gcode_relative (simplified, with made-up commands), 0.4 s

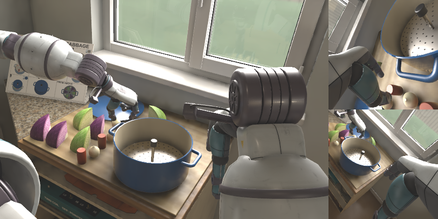R 450 -453 295, 1 0 -100, 92 39 1, 119, tips 21 -14 152, 30 130 154, 6 130 154. L 745 4 114, 24 24 -94, -70 71 0, 29, tips 21 -24 154, 22 -92 155, 9 -55 92. Base. Camera -23 -551 672, 79 39 -48, 48 -87 9

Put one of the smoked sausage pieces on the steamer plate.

T2 G91 G1 X7.5 Y10.0 Z-35.2 A0.0 B0.0 C0.0 S29.1
